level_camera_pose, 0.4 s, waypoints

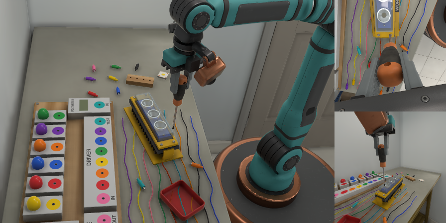R 106 705 923, 0 100 1, 81 0 59, 30. Camera 971, 7 65 75, 99 -10 0
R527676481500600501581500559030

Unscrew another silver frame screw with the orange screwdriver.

R527680479500600500598500481021
